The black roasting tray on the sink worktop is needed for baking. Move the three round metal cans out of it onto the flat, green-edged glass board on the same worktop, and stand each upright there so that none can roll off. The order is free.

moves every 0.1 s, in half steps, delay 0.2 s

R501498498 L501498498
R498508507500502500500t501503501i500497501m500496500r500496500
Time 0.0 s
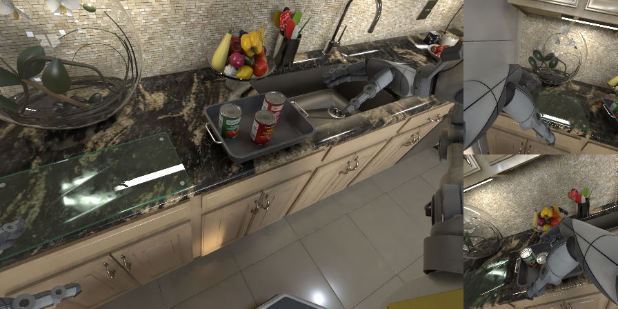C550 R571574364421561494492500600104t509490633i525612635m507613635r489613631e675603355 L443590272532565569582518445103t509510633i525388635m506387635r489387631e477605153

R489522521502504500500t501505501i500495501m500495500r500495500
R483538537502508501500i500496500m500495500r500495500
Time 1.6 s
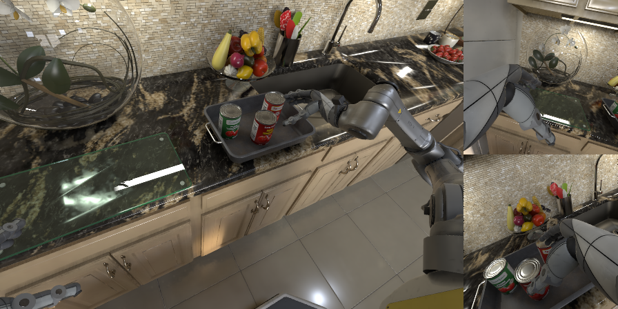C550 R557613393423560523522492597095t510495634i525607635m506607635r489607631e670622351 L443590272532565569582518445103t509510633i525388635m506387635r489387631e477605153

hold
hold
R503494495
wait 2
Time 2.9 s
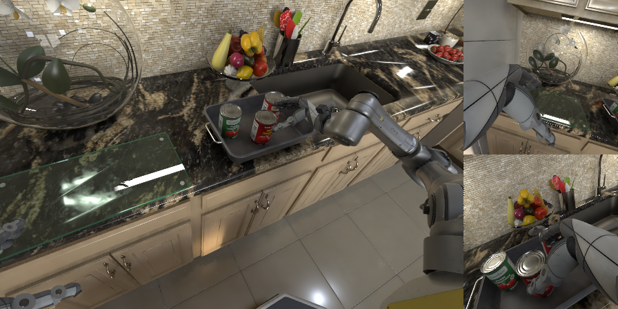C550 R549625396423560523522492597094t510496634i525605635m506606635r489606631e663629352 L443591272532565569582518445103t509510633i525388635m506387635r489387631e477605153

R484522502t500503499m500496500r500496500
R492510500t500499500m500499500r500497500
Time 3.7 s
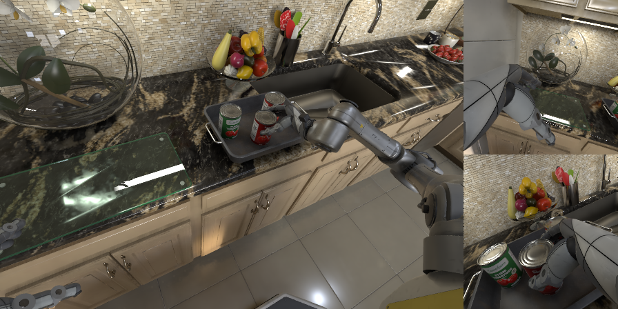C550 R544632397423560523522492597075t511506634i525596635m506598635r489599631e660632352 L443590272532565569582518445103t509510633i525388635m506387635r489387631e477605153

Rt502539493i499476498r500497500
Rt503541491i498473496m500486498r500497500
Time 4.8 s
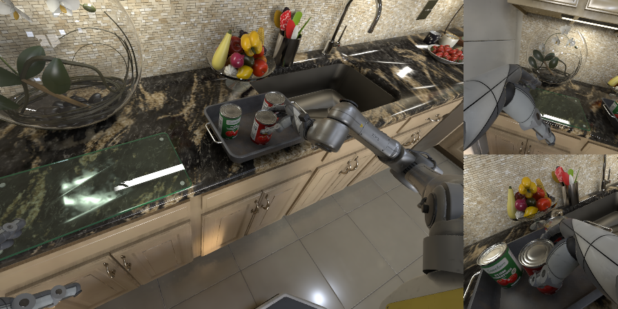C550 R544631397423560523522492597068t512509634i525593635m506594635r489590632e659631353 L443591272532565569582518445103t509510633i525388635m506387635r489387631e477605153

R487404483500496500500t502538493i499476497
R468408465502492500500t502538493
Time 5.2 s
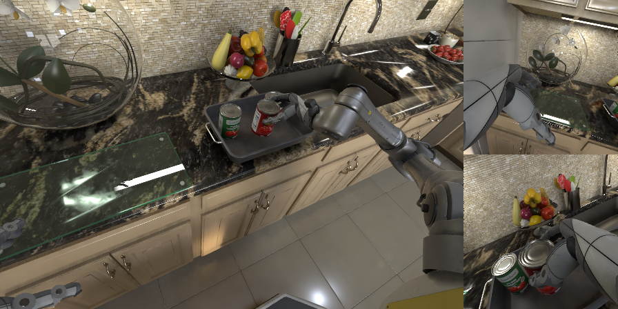C550 R541615395422560521521492598068t512509634i525593635m507594635r489590632e653622363 L443590272532565569582518445103t509510633i525388635m506387635r489387631e477605153

R424476429500482502500t501536494
R418490430500482502500t501536494i498478498m500490499
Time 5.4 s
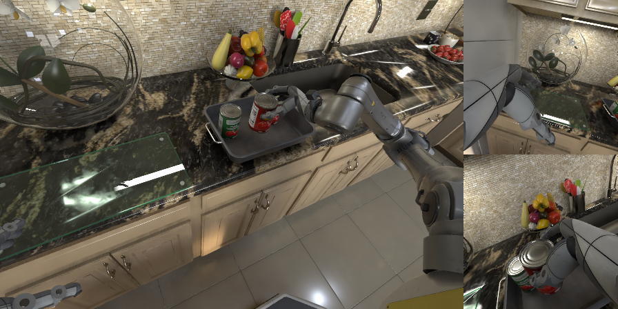C550 R535608389422560518516492598068t512509634i525593635m507593635r489590632e645619369 L443590272532565569582518445103t509510633i525388635m506387635r489387631e477605153

R414496438500482500500t501535494i498479498
R407500445500478500500t501535494e405502524
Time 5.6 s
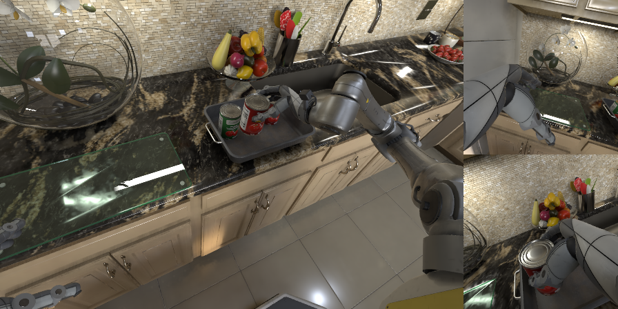C550 R526607381420559513509492599068t512508634i525592635m507593635r489590632e636618373 L443591272532565569582518445103t509510633i525388635m506387635r489387631e477605153

R405502450500476500500t501536494e406514514
R402502457500476502500t501537494
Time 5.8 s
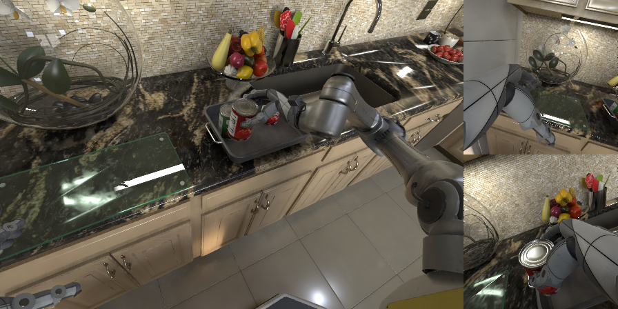C550 R516607375420560507503492600068t512509634i525592635m507593635r489590632e626617376 L443591272532565569582518445103t509510633i525388635m506387635r489387631e477605153

R399502462500476502500t501537494i498478498
R398504466500476500500t501537494
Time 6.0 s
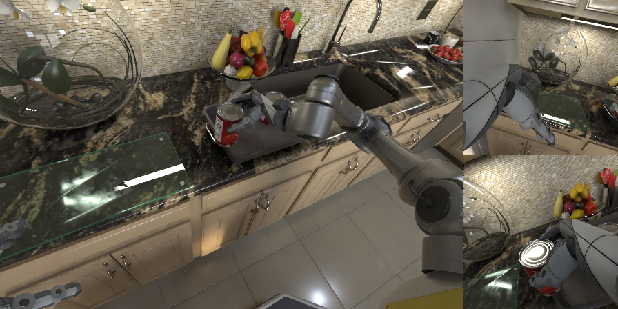C550 R505608370420560500494492599068t512509634i525593635m507593635r489590632e616619377 L443591272532565569582518445103t509510633i525388635m506387635r489387631e477605153

R396504467500476500500t501537493e413518491
R397504469499476502500t502540492i499476497m500489498r501496499e415520485
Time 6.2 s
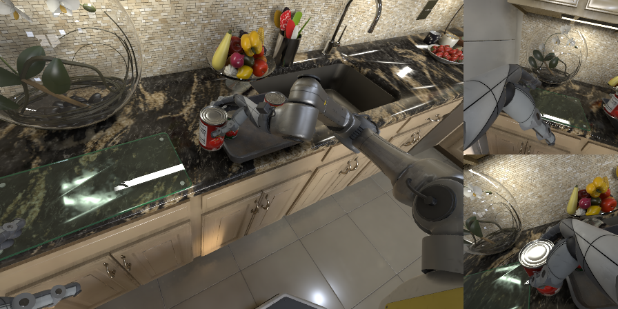C550 R493609366420560493485491599068t512509634i525593635m507593635r489590632e606619377 L443591272532565569582518445103t509510633i525388635m506387635r489387631e477605153

R397504469499474502500t502542491i499475497m500488498r501495499e417516484
R397504469500476502500t502542491
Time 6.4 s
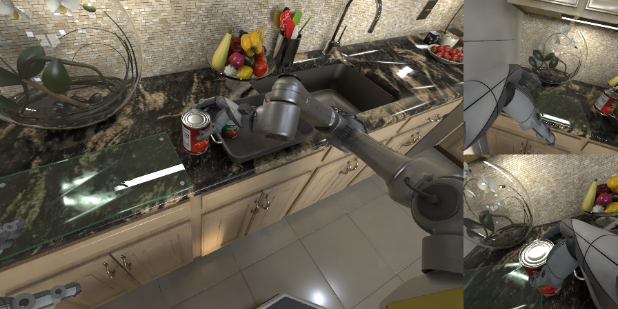C550 R482610363421560486477492597068t512509634i525593635m507593635r489590632e597621376 L443590272532565569582518445103t509510633i525388635m506387635r489387631e477604153

R397504469500476502500t502542491
R396504467500476502500t502541492
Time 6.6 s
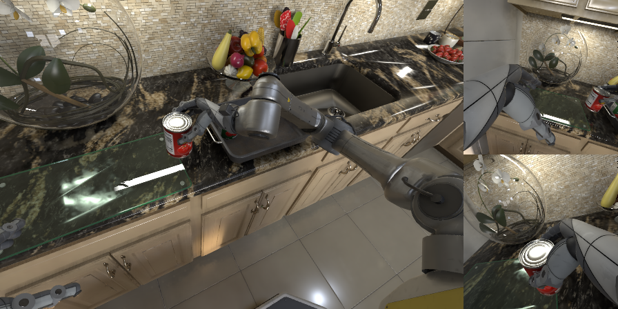C550 R470611359423560479468492594068t512509634i525592635m507593635r489590631e588622375 L443591272532565569582518445103t509510633i525388635m506387635r489387631e477605153

R397504469500478502500t502540492i498476497
R397504469500478502500t501538493i498477497m499489499r500496500e415500466
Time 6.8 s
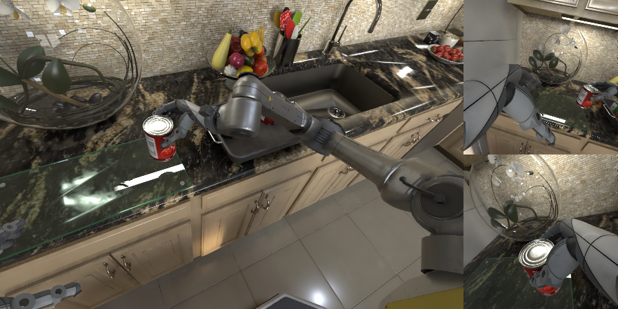C550 R459612356425560472459492591068t512509634i525592635m507593635r489590631e580622373 L443591272532565569582518445103t509510633i525388635m506387635r489387631e477605153

R397504469499480504500t501537493i498478497
R396506467499482504500t501536494m500490499
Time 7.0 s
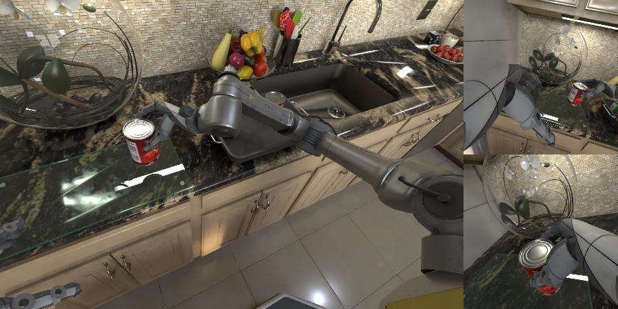C550 R447613352428560466452492587068t512509634i525592635m507593635r489590631e571621370 L443591272532565569582518445103t509510633i525388635m506387635r489387631e477604153

R396506467500482502500t501536494
R396504467500484502500t501536494i498479498
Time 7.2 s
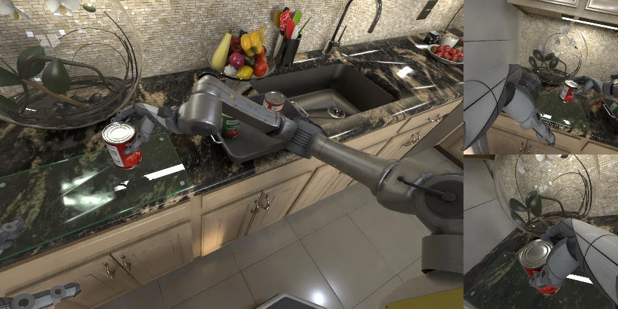C550 R436614349430560460445492583068t512508634i525592635m506593635r489590631e562620366 L443591272532565569582518445103t509510633i525388635m506387635r489387631e477604153

R399506468500486502500t501535494e409480445
R410518470500488502500t501536494
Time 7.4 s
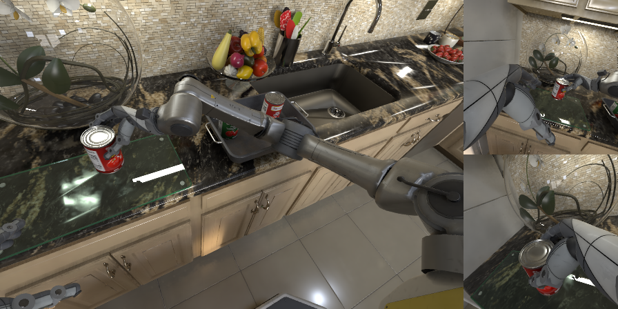C550 R424615345434560455440492579068t512508634i525592635m507593635r489590631e552617362 L443591272532565569582518445103t509510633i525388635m506387635r489387631e477604153

R423532474500492502500t501536494
R447538480t501537494
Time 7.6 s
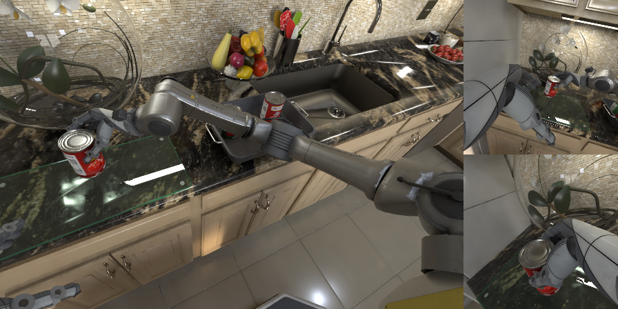C550 R413616342436560452435492576068t512508634i525592635m507593635r489590631e544615356 L443591272532565569582518445103t509510633i525388635m506387635r489387631e477604153

R472538487499500502500t501537494i499478498
R490522494t501537494
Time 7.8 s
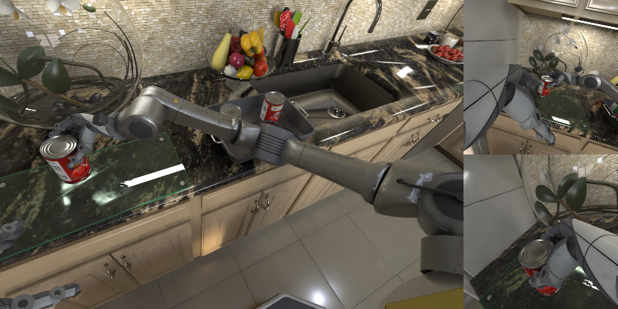C550 R405620340438560450433492574068t512508634i525592635m507593635r489590631e539614351 L443591272532565569582518445103t509510633i525388635m506387635r489387631e477604153

R500506498t501538493
Rt501540492i498477497m500489498
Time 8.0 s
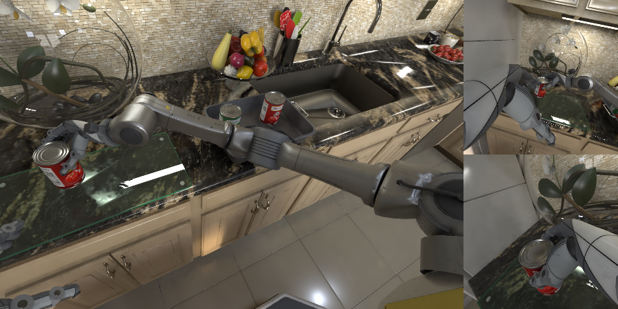C550 R403625339438560449433492574068t512508634i525592635m507593635r489590631e537615350 L443591272532565569582518445103t509510633i525388635m506387635r489387631e477604152

Rt502541492i498476497
R504498499t502542491r500495499
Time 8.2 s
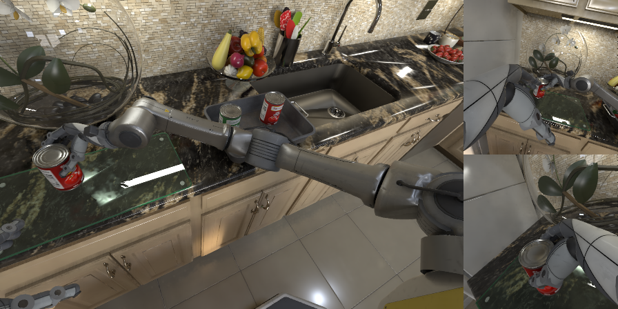C550 R402625339437559449433492574068t512508634i525592636m507593635r489590631e537615349 L443591272532565569582518445103t509510633i525388635m506387635r489387631e477604152

R504510499t502542491
R503524497t501532495i499481498m500491499r500497500
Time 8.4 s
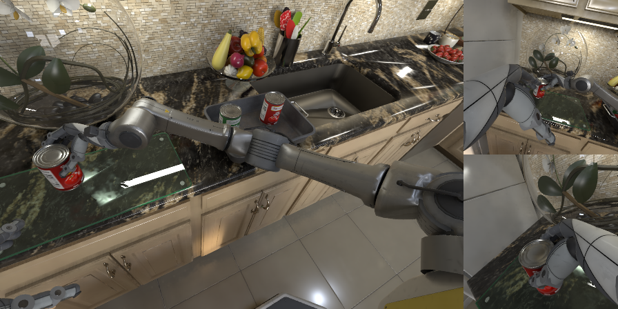C550 R402625339437559450433492574068t512509634i525592635m507593635r489590631e537615349 L443591272532565569582518445103t509510633i525388635m506387635r489387631e477604152

R503526497t500511500i500494500m500497500r500499500
R504516499502500501500t500499500i500501500m500501500r500501500
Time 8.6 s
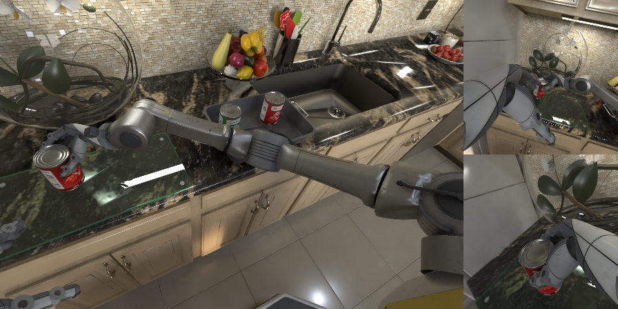C550 R402627339437559450433492574068t512509634i525592635m507593635r489590631e538616349 L443591272532565569582518445103t509510633i525388635m506387635r489387631e477604152

R506504499
R506500499i500501500m500501500r500501500
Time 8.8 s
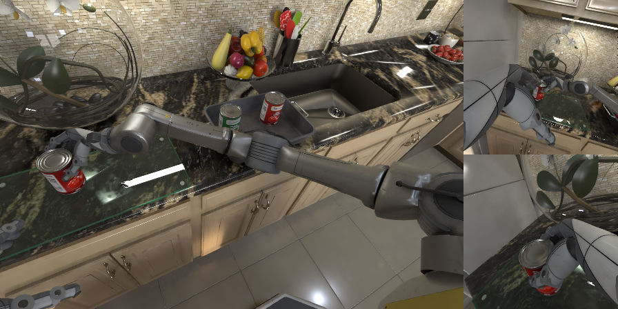C550 R402630338437559450433492574070t511507634i525593636m507593635r489590631e538617348 L443591272532565569582518445103t509510633i525388635m506387635r489387631e477604153

Rt500499500m500501500r500502500
Rt500498500i500502500m500503500r500503500
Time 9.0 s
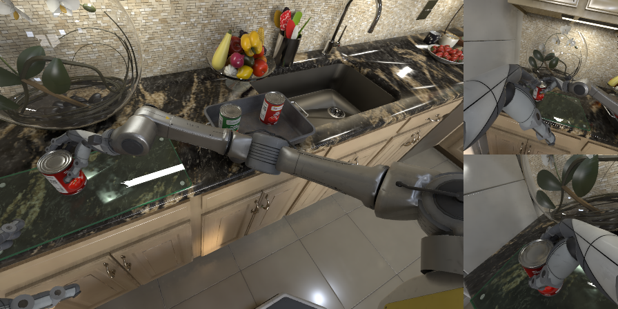C550 R402631338437559450433491574072t511506634i525594635m507595635r489591631e538617349 L443590272532565569582518445103t509510633i525388635m506387635r489387631e477604153

Rt499493500i500507500m500507500r500508500
Ri500508500r500509500
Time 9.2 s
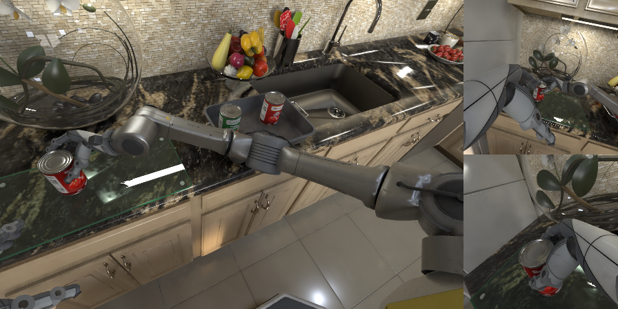C550 R402631338437559450433491574074t511505634i525595636m507596635r489592631e538617349 L443591272532565569582518445103t509510633i525388635m506387635r489387631e477604153

R504498499t500497500i500504500m500503500
R504498501t500501500i500499500
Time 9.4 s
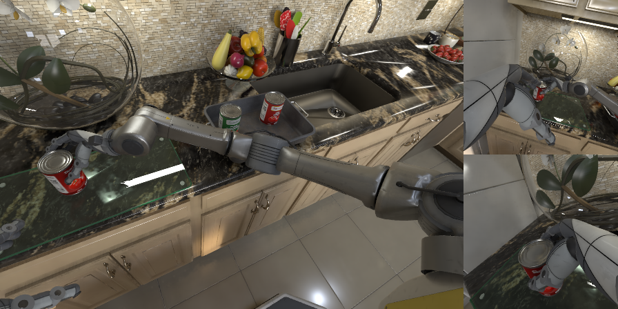C550 R402631338437559450433491574084t510500634i525601636m507601635r489598631e538617349 L443591272532565569582518445103t509510633i525388635m506387635r489387631e477605153

Rm500499500
R504498499
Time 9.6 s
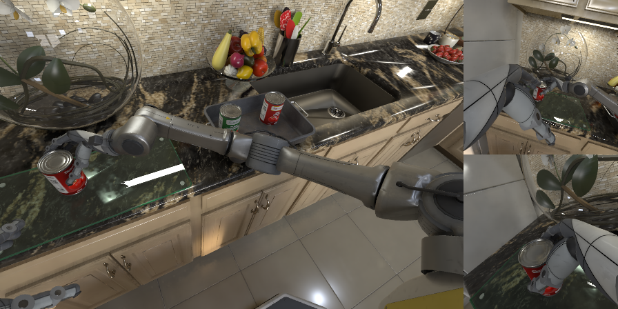C550 R403631339437559450433491574085t510500634i525601636m507601635r489601631e538618349 L443591272532565569582518445103t509510633i525388635m506387635r489387631e477605153

Rt500501500
hold
R509484502t499496500i500505500m500504500r500504500
R517460510t499494500i500507500m500506500r500506500
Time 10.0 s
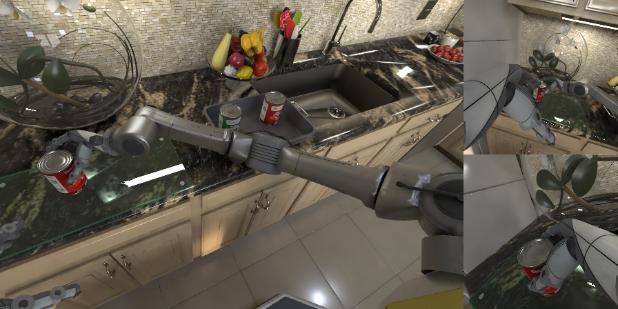C550 R403631339437559450433491574083t510501634i525600636m507601635r489601631e538618349 L443591272532565569582518445103t509510633i525388635m506387635r489387631e477604153

R530436519e509484520
R539420525e516478529
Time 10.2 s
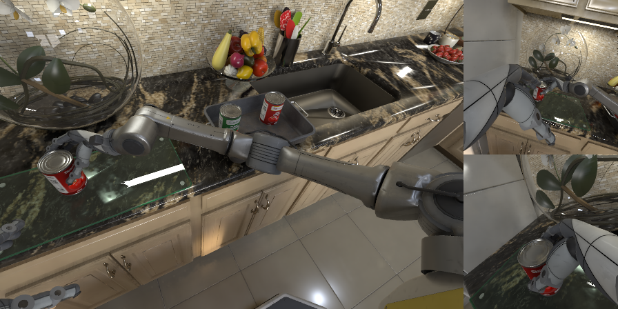C550 R403629339437559450433491574088t510499634i525603636m507603635r489603631e539616351 L443591272532565569582518445103t509510633i525388635m506387635r489387631e477604153

R554424532500504498500e528480538
R572442539500508498500
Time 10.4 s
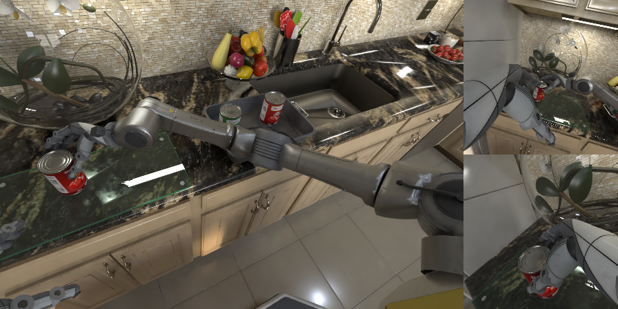C550 R407622342437559450433491574095t510495634i525607636m507606635r489607631e542615354 L443590272532565569582518445103t509510633i525388635m506387635r489387631e477604153

R588466544500508500500
R594484546498510500500
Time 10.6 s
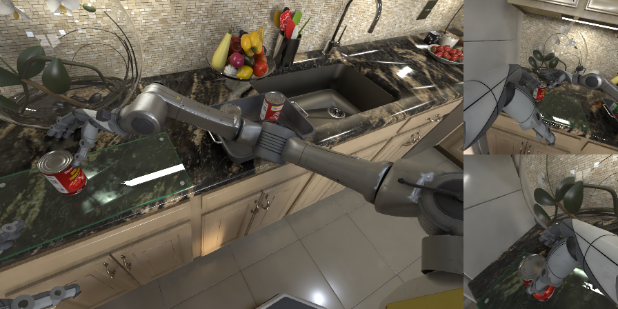C550 R413614346436560452435491576095t510495634i525607636m507606635r489607631e547613360 L443591272532565569582518445103t509510633i525388635m506387635r489387631e477605153

R596496545498512500500
R598500543500514498500e579516535
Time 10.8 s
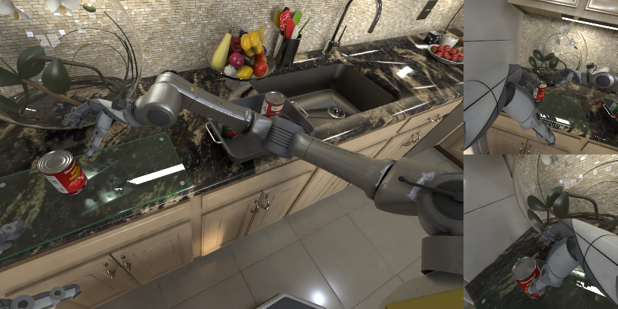C550 R422611351434559455438491578095t510495634i525607636m507606635r489607631e556615365 L443590272532565569582518445103t509510633i525388635m506387635r489387631e477605153

R598500543500514498500e580514531
R598500543500514498500e582508530
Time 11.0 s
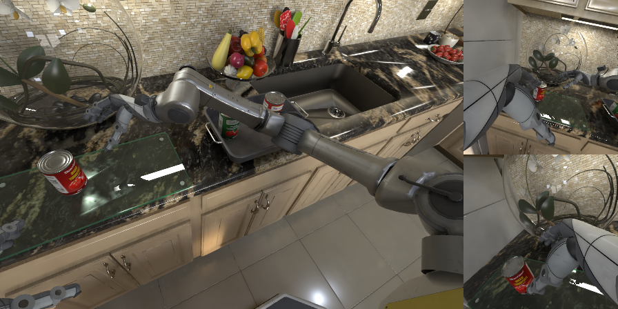C550 R433611356431559458443491581095t510495634i525607636m507606635r489607631e566616370 L443590272532565569582518445103t509510633i525388635m506387635r489387631e477604153

R598500543500516498500e584504528
R598500543500516500500e585502524
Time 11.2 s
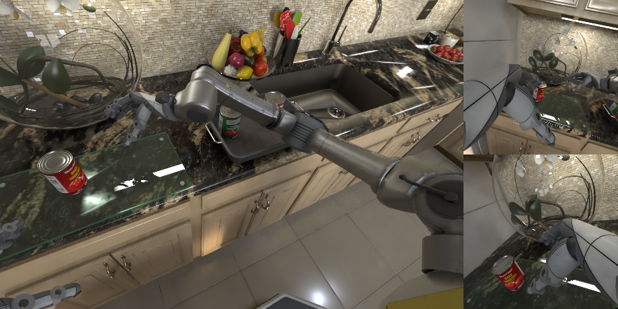C550 R443611361429559462447491585095t510495634i525607636m507606635r489607631e575617373 L443590272532565569582518445103t509510633i525388635m506387635r489387631e477605153

R598502543500516500500e588498521
R598502543500518498500e585494517
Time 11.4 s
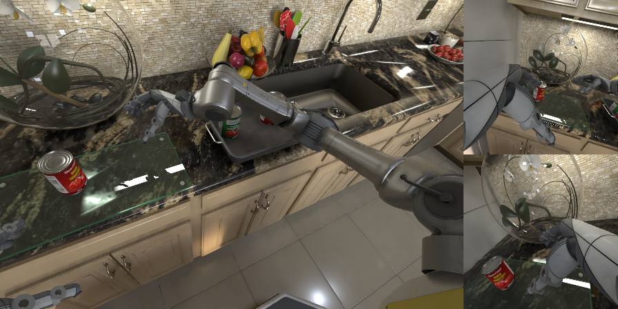C550 R454611366427559467453491588095t510495634i525607636m507606635r489607631e585618376 L443590272532565569582518445103t509510633i525388635m506387635r489387631e477605153

R598500543500518498500e584490513
R596500543500518498500e585488509
